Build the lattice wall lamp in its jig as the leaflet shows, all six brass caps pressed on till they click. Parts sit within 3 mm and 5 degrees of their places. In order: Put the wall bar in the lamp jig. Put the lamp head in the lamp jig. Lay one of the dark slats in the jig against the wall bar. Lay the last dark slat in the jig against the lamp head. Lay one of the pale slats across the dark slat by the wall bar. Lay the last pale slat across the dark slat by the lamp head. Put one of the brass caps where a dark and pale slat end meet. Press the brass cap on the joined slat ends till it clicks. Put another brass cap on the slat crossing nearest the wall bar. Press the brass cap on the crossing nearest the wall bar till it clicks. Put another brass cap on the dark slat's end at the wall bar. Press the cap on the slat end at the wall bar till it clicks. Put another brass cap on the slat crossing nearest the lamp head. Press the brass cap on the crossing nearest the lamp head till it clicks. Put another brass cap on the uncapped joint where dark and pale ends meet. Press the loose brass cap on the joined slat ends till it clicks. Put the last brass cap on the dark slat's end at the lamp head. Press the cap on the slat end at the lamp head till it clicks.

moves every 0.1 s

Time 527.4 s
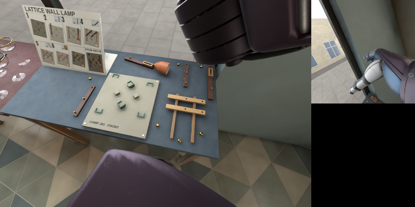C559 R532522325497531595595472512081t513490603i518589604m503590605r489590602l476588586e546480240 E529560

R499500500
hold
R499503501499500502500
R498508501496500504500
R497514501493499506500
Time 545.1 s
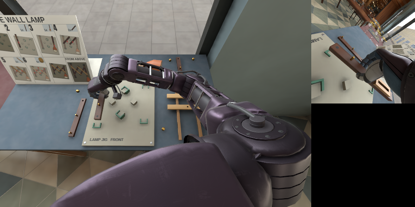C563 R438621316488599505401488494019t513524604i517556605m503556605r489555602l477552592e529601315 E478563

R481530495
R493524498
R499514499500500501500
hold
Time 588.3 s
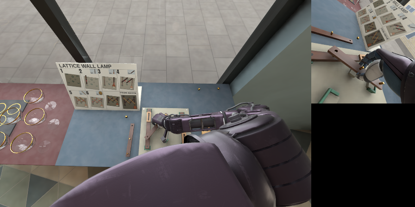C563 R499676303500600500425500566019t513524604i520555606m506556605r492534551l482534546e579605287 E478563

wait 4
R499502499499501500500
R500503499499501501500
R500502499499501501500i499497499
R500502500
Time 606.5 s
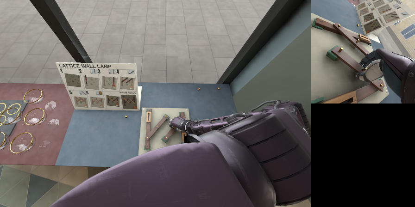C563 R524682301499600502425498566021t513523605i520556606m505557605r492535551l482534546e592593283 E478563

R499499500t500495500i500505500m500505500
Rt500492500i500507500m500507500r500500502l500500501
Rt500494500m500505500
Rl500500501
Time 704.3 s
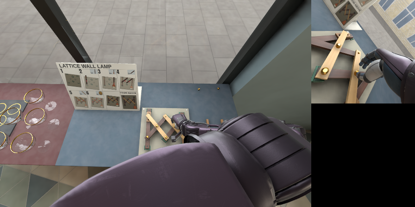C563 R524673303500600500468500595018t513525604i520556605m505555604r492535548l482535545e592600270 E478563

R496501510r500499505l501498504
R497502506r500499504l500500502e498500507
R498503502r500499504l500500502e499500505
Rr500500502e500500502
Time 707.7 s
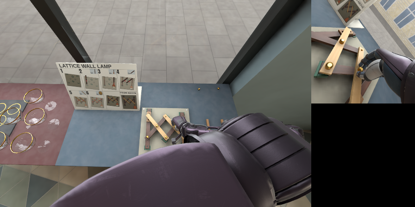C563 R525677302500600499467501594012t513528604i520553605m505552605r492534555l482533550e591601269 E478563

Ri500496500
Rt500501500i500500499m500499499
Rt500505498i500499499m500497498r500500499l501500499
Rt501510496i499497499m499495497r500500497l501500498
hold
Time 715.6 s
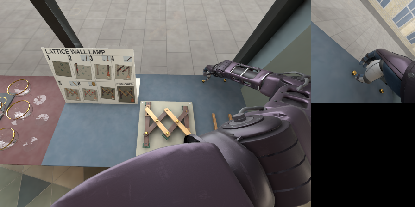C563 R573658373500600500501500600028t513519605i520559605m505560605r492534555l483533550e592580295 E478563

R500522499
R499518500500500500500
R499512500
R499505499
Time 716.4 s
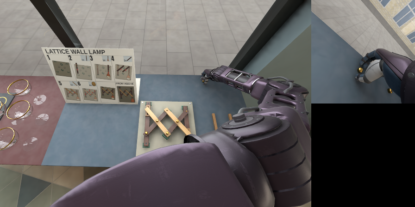C563 R573666373500600499502501600027t513519605i520559605m505559605r492534555l483533550e589585296 E478563

Rt500511500i500490501m500489500
Rt500504499i500495500m500496500
Rt500510498i499496499m500497499
Rt501513496i499494498m500495498r500500498l500500498
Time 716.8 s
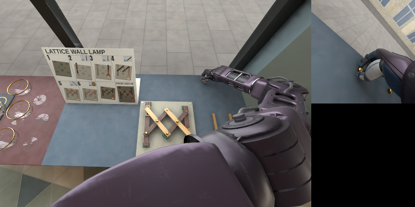C563 R573666373500600500502500600011t513528604i520552605m505552605r492534555l482533550e589585296 E478563

Rt501514496i499494498m500493498
Rr500500498
Ri499495498r500500498l501500498
Rr500500498
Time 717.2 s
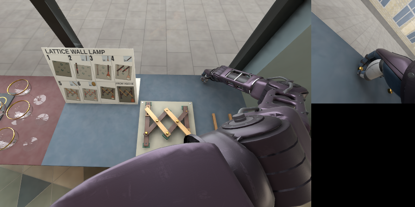C563 R573666373500600500502500600007t513531603i520551605m505550605r492534552l483533547e589585296 E478563

Ri499495499r500500498l501500498
hold
Rr500500498l500500498
R499495499
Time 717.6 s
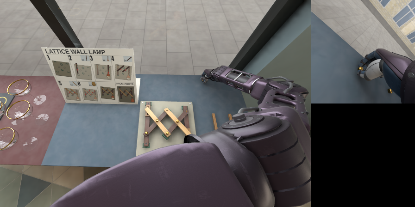C563 R573666373500600500502500600007t513531603i520551605m505550605r492534551l483533546e589585296 E478563

R499486498
R491477492500497500500r500501498l500501499
R479472481500494500500
R467474470500491500500
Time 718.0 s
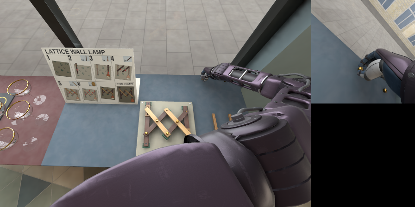C563 R568656368501600500496500600007t513531603i520551605m505550605r492534548l482534544e593579294 E478563

R459482463500489500500
R455489459500487501500
R453492458499486501500r499501499l500501499
R454493459499486501500
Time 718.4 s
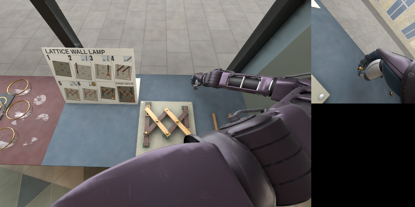C563 R552652354500600500481500598007t513531603i520551605m505550605r492535548l482534544e598573290 E478563

R454493459499486501500
R454493458500486500500
R454493458500486500500
R454494459499487500500e495514502
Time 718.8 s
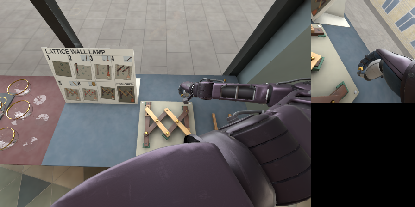C563 R531649334500600500459500591007t513531603i520551605m505550605r491535547l482535543e597576289 E478563

R455494460499488500500
R458496463500489501500
R464501468500491501500
R473506476499494500500
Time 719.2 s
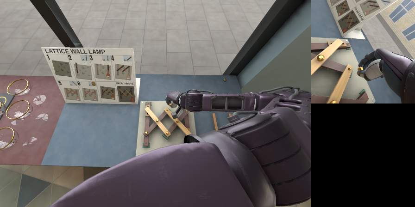C563 R515648320500600500447500585007t513531603i520551605m505550605r491535547l482535543e593585289 E478563

R484509486499496500500
R492509494
hold
hold
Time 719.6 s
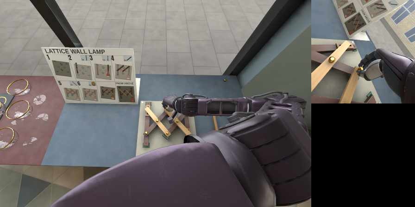C563 R512651317500600499445501583007t513531603i520551605m505550605r491535547l482535543e591591288 E478563

hold
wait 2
Rt500508497m499494497r500501499
hold
hold
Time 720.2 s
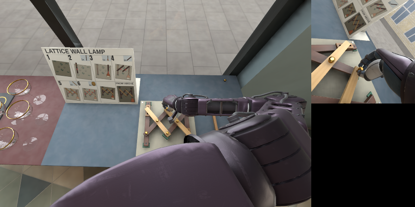C563 R512651317500600499445500583007t513531603i520551605m505550604r491536547l482535543e591590288 E478563

hold
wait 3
R499500501
hold
hold
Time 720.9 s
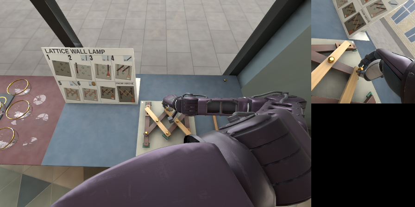C563 R512651318500600499445500583007t513531603i520551605m504550604r491536547l482535543e591590289 E478563

hold
R500502499
R500504498501499500500
hold
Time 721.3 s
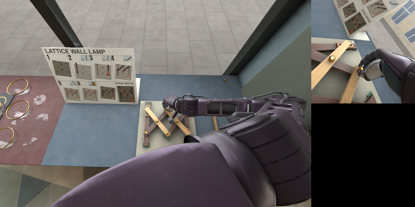C563 R512652317500600500444500583007t513531603i520551605m504550604r491536547l482535543e591591288 E478563

R499503499
R499503500
hold
R499502500
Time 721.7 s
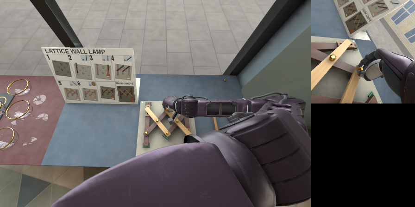C563 R512653317500600500444500583007t513531603i520551605m504550604r491536547l482535543e591591288 E478563

R499502500
Rt499509497m501496498
hold
hold
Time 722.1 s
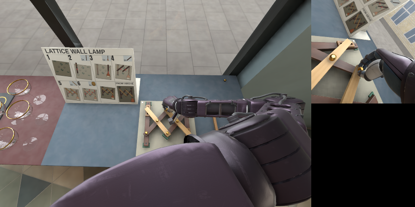C563 R512653317500600500444500583007t512531603i520550605m506550605r491536547l482535543e590591288 E478563

Rt500507498i499496498m500496498
Rt500505499i499498499m499497499
Rt501505499
hold
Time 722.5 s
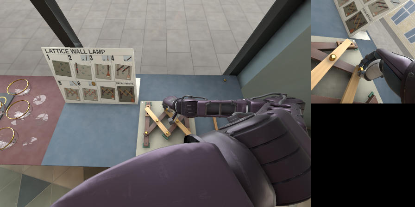C563 R512653317500600500444500583008t512530604i519551605m505550605r491536547l482535543e590591288 E478563

Rr500500501
hold
hold
R499500501t500503499i500499499m500498499
Rt499500500i500499500m500500501r500500499
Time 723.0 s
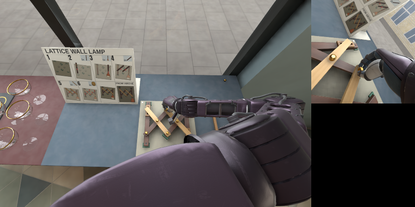C563 R512653317500600500444500583008t512530604i519551605m505550605r491536548l482535543e590591288 E478563

R499499501t500498500i500502500m500502500
R499497501t500496500i500505500m500505500
R499493501t500496500i500505500
R498490500i500502500
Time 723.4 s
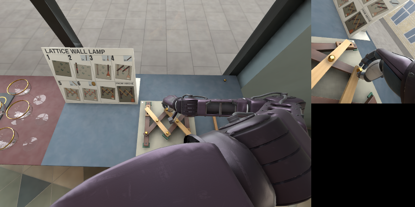C563 R512652318500600500444500583016t512526604i519555605m505554605r492536547l482535543e591591288 E478563

R496491503t500497500r500500502l500500502
R494495507t501497500i500500501m500501500r500499503l500499503
R493498509r500498506l500498505
R494501508i500501500
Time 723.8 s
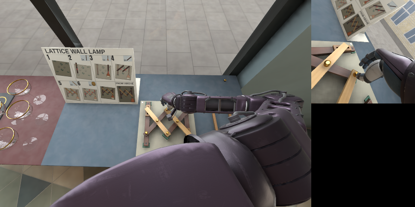C563 R511649320500600500444500583020t512523604i519556606m505556605r492535550l482534546e589591290 E478563

R496503505m501501500r500500503l500500503
R498503501r500500502l501500501
R499502500r500500502l501500501
Rl500500501
